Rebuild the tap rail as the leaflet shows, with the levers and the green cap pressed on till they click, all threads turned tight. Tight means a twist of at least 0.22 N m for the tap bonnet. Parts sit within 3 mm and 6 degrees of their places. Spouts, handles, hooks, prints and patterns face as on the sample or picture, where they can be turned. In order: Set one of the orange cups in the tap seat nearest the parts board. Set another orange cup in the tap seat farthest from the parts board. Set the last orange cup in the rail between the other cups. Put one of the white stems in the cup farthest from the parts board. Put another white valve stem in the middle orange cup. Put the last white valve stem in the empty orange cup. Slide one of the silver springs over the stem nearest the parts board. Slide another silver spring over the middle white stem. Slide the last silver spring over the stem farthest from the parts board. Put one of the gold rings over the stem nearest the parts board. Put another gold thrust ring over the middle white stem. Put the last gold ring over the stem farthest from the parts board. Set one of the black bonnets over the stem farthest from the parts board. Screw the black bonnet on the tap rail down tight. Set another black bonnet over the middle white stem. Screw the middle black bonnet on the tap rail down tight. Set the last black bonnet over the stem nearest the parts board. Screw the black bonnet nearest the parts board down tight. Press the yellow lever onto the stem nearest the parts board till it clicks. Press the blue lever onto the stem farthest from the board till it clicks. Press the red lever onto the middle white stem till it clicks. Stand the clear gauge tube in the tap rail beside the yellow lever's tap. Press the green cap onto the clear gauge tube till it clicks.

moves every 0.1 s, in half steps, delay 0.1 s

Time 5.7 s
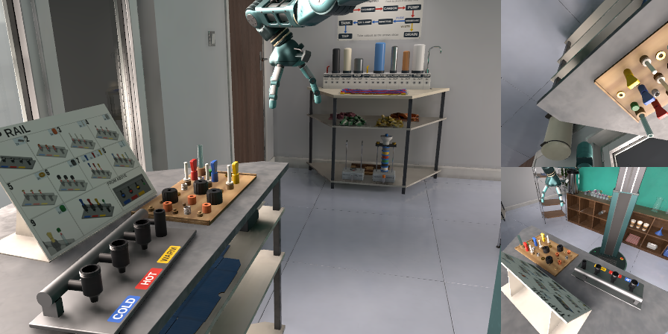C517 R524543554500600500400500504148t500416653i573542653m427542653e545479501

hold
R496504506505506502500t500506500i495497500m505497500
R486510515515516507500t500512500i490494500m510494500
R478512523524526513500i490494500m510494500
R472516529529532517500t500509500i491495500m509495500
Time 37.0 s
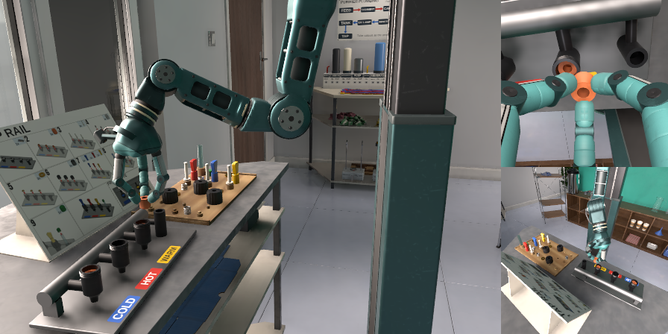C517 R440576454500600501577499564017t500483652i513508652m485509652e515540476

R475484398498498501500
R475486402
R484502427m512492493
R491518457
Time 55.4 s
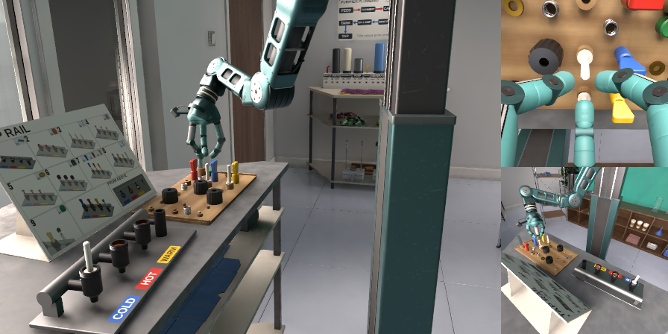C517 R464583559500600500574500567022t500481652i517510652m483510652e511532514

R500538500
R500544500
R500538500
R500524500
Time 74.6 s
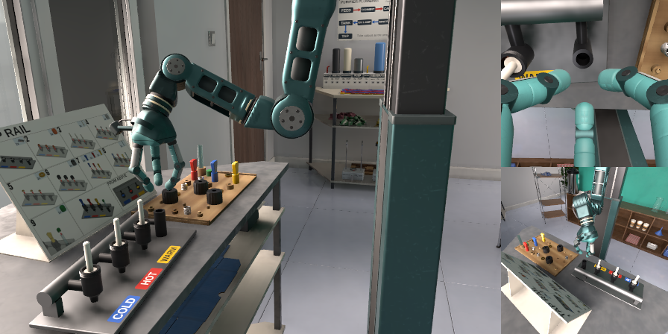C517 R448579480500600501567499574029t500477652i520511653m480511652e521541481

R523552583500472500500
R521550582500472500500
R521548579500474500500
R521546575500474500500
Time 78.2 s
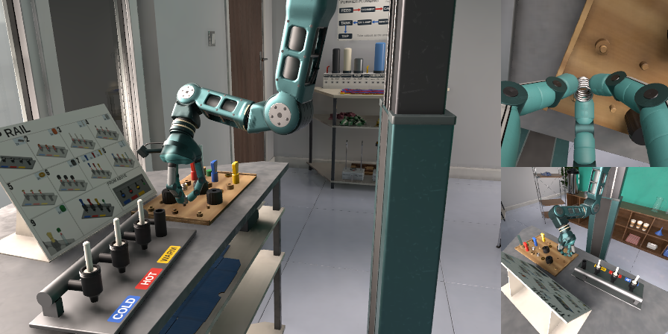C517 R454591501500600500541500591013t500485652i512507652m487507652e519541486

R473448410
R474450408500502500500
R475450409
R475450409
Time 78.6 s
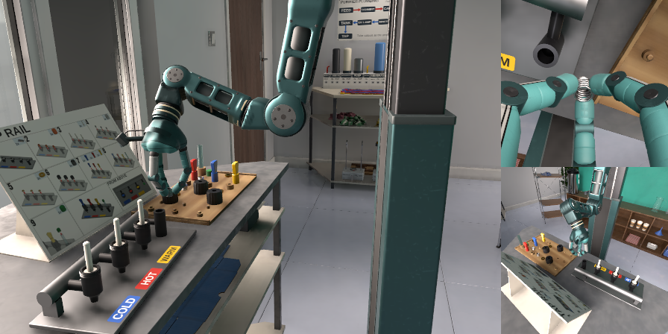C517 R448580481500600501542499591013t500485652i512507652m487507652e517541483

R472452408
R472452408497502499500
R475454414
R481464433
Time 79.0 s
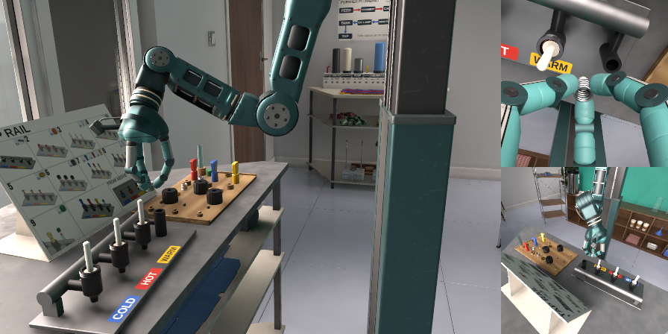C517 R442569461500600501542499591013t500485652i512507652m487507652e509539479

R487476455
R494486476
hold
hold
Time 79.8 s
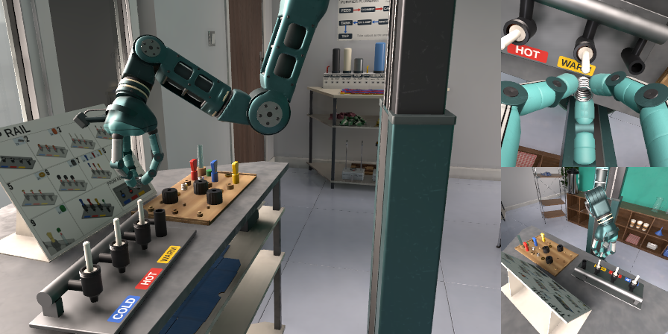C517 R440567455499600499542501591013t500485652i512507652m487507652e507538477

R502530504498500505500
R501528502
R500522500
R500514500
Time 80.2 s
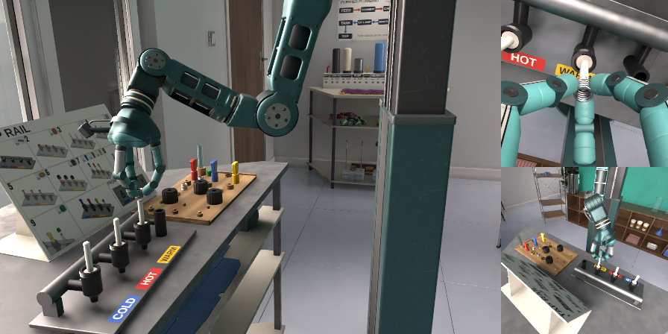C517 R440573455497600498542503590013t500485652i512507652m487507652e511539477

R500510500
R500510500
R500506500
R500502500
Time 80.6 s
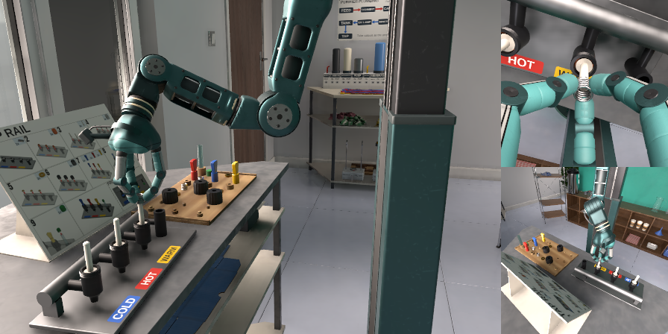C517 R440575455497600499542503591013t500485652i512507652m487507652e512540477

hold
hold
R500510500
R500520500
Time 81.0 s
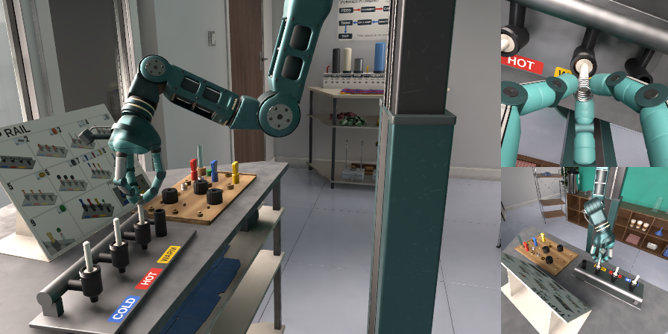C517 R440576455497600498542503591013t500485652i512507652m487507652e512540478

R500528500
R500534500
R500534500
R500530500
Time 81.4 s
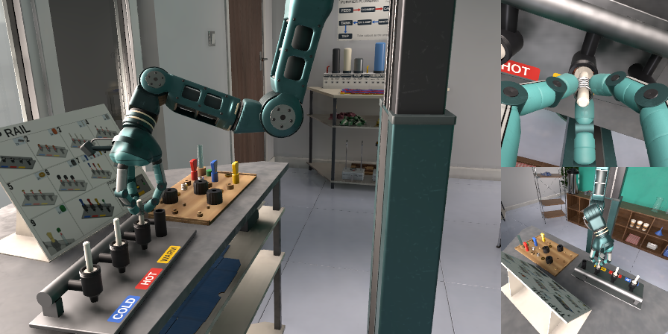C517 R440583455497600499542503591013t500485652i512507652m487507652e513540478

R499522498
R499514498t500505498i492496496m509494495
R500508500t500502500i497499499m503498499
Rt500499500i501500500m499500500
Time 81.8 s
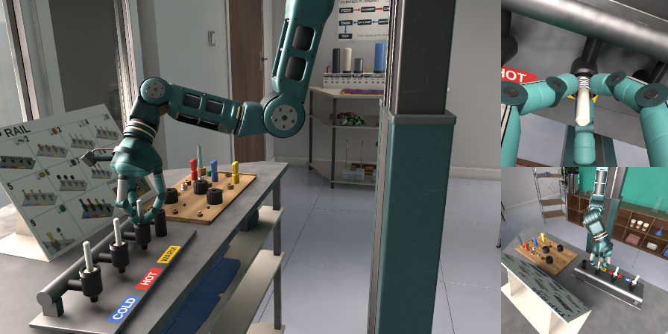C517 R440586455497600498542503591013t500484652i512507652m487507652e514540478

Rt500499500i501501500m499501500
Rt500498499i501501500m498501500
Rt500498499i502501499m497502500
Rt500495500i506503500m493504501
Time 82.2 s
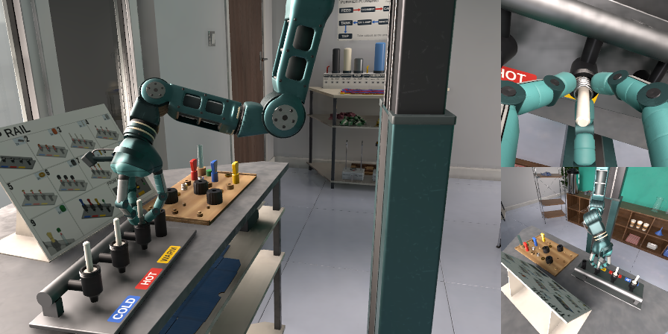C517 R440586455497600498542503591017t500482652i514508653m486508652e514540478

Rt500494501i506504500m492505501
Rt500496501i505503500m492505501
Rt500499500i502501500m493504501
R500496500m499501500
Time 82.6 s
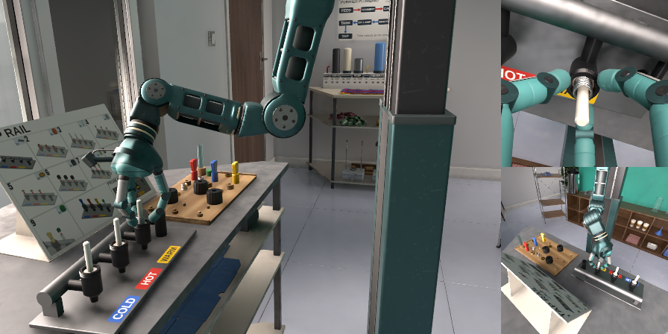C517 R440586455497600499542503591031t500477652i520511652m478512653e514540478

R500478500m502499500
R500456500
R498428501
R499412507t500500501
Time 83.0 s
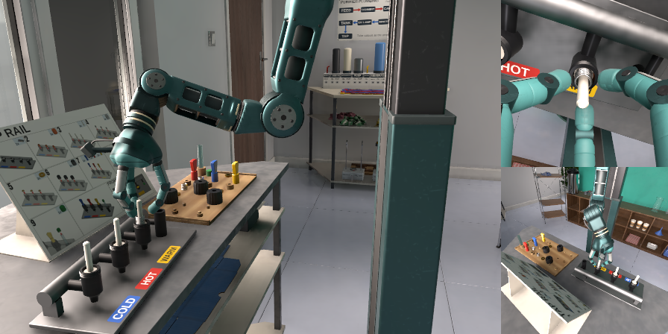C517 R440577455496600498542503591029t500477652i520511652m480512653e512540478

R503420535
R504440563501498497500
R506478585
R506510596
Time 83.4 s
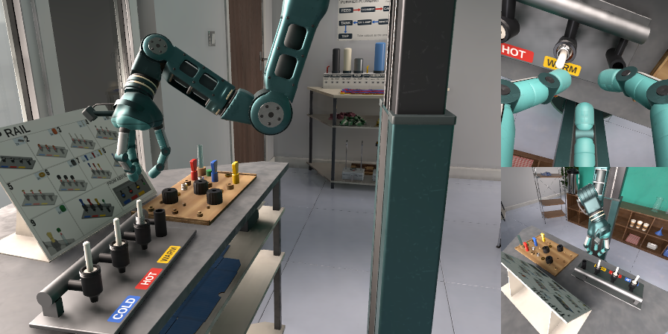C517 R441564467497600499542503591029t500477653i520511652m480511652e508539481

R508530600501498497500
R507534598
R506536596502498499500
R506536596
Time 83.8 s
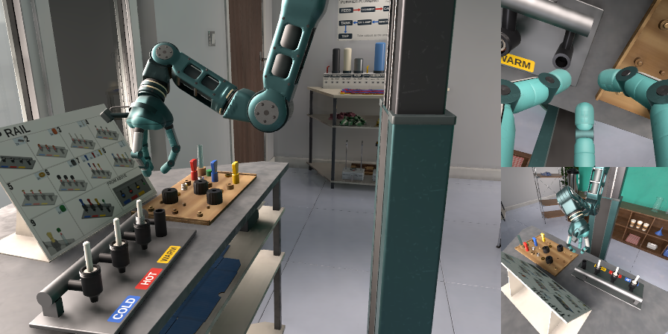C517 R442571489498600498540502591029t500477653i520511652m480511652e509539487

R506536596502498499500
R506536596502498499500
R507536598502498499500
R507534596502498499500
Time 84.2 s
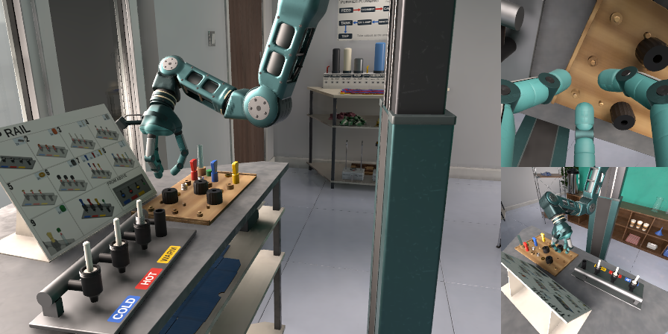C517 R444580510499600498539502592029t500477653i520511652m480511652e507537494

R507534598
R506534596502498499500
R506536596
R506536596502498499500
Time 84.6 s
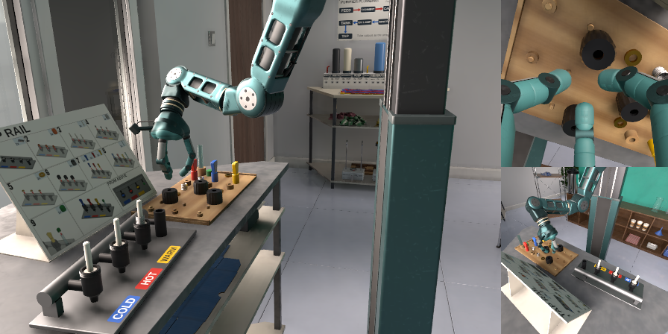C517 R445587532499600499538501593029t500477653i520511652m480511652e502532505

R507534596
R508532588502498499500
R505526570
R503518548
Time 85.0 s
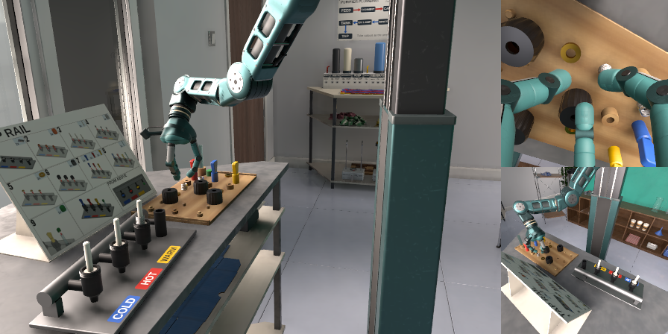C517 R447594551500600499537501593029t500477653i520511652m480511652e496523519

R501508524
hold
hold
hold
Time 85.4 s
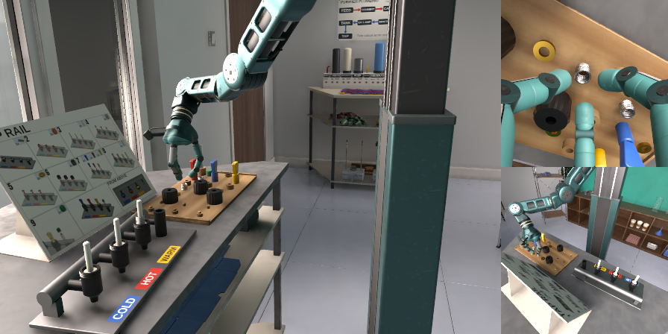C517 R447595554500600500537500593029t500477653i520511652m480511652e495521522

hold
hold
R502510499
R504520498
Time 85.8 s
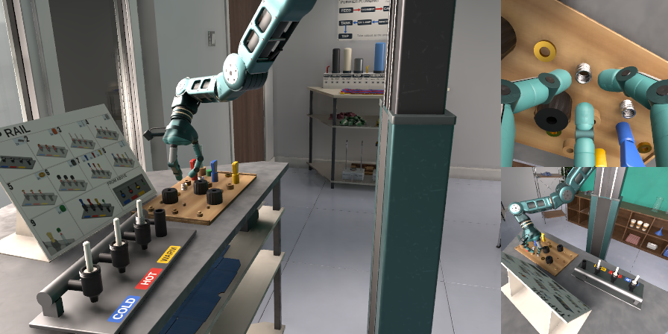C517 R447596554500600499537501593029t500477653i520511652m480511652e495521522

R502528499
R500530500
R500526500
R500516500
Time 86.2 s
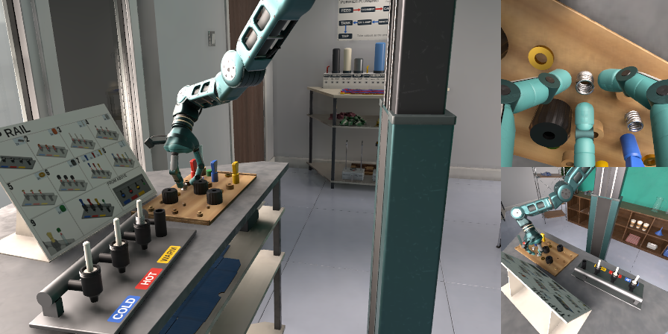C517 R447602554500600499537500593029t500477653i520511652m480511652e493518524

R502508499
hold
R500500500
Rt500504500i498499500m502499500
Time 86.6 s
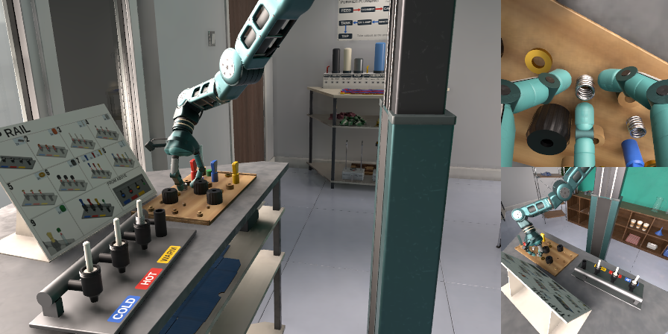C517 R448603553500600500537500593029t500477653i520511652m480511652e493518525

Rt500506500i496498500m504497500
Rt500506500
Rt500506500i496498500m505497500
Rt500506500i496498500m505497500
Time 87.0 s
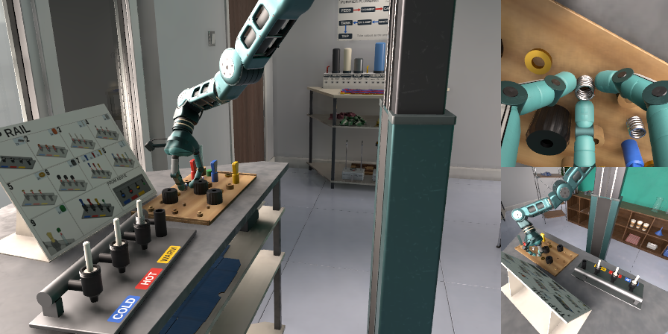C517 R447603554500600500537500593019t500484653i516509652m484509653e493518525

Rt500506500i496498500m505497500
Rt500501500i498499500m501500500
Rt500504497i496497497m505497497
Rt500507495i492495495m509495494
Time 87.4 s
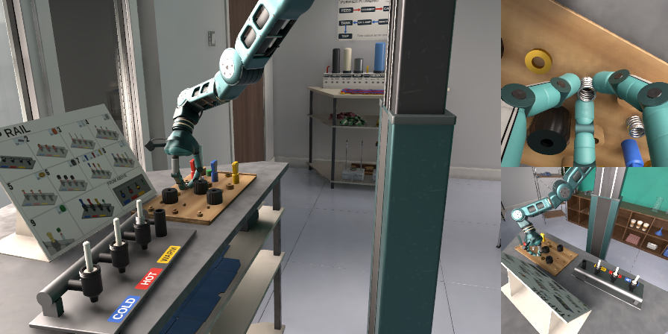C517 R447603554500600500537500593015t500486653i515508653m486508653e493518525

Rt500510495i489494494m512493493
R500496500t500509496
R498480501
R497460495
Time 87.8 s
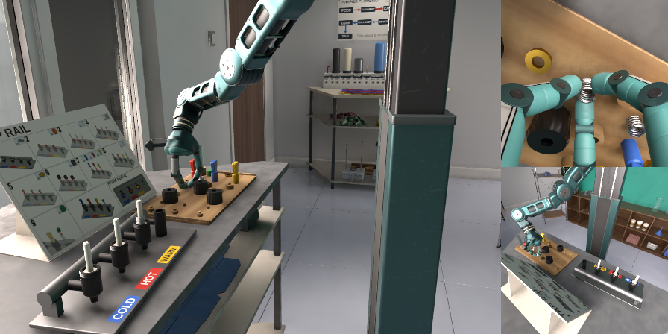C517 R447601554500600500537500593013t500488652i514508652m486508652e494519524

R497452468
R496452437
R493460413500502500500
R491470401
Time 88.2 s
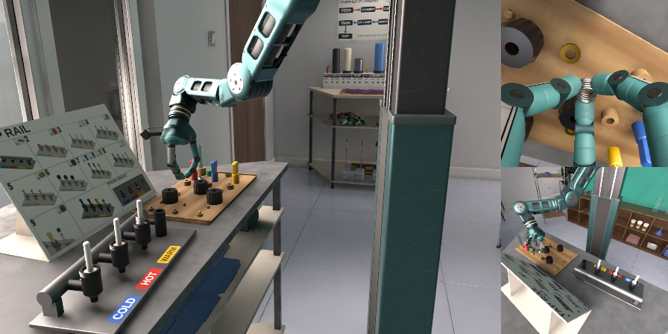C517 R446591542500600500537500593013t500488652i513508652m486508652e499529512

R491474396499502498500
R490474399
R489474397500502500500
R490474399
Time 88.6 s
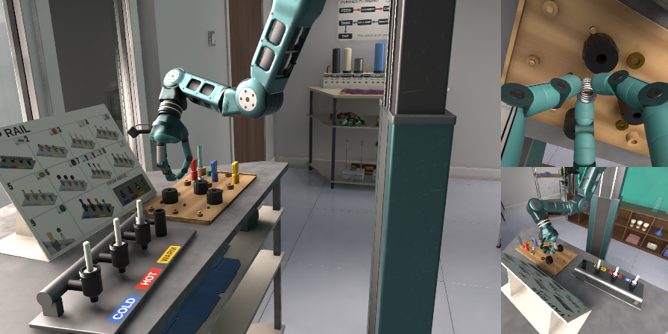C517 R444585520500600501538499592013t500488652i513508652m486508652e504535498

R490474399498502501500
R490474399
R490474399
R491474401500502500500
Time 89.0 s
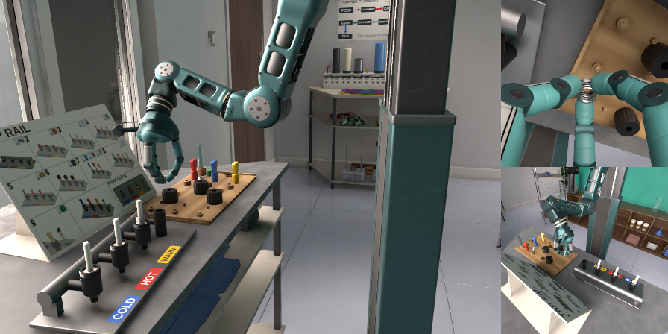C517 R442579497500600501539500592013t500488652i513508652m486508652e508538489

R491474401
R490474399497502499500
R490474399497502499500
R488474400498502501500
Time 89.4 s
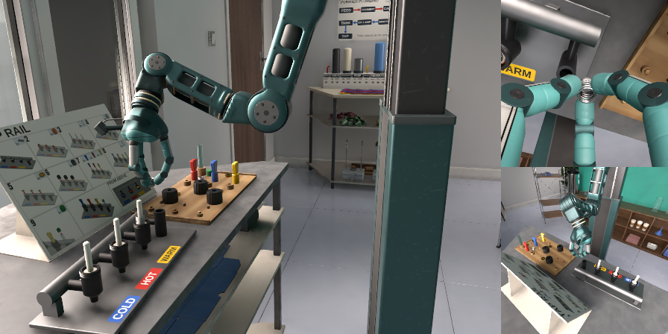C517 R439574475500600500541499591013t500488652i513508652m486508652e508538483

R489474402
R491474401498502501500
R490474399t500508496i490496495
R490472399500502500500i490496495
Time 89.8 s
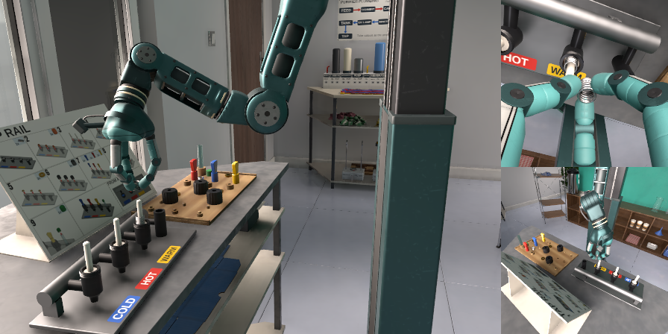C517 R437568453500600500542500591013t500488652i513508652m486508652e504537476

R489474402i490496495
R490478408498502501500i490496495m512493493
R492494429i490496495
R496512459i490496495
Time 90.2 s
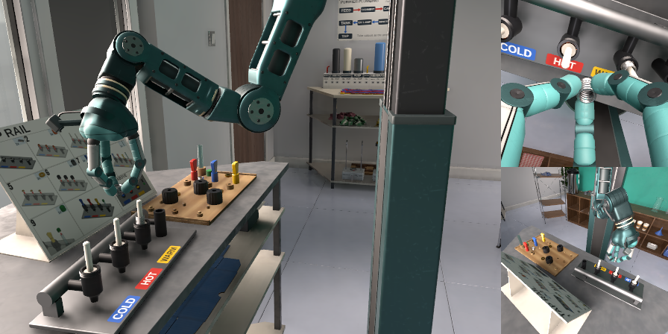C517 R435564434500600500543500590013t500488652i514508652m487508652e499535468

R500514482i490496495m512493494
Ri490496495
Ri490496495
Ri490496495
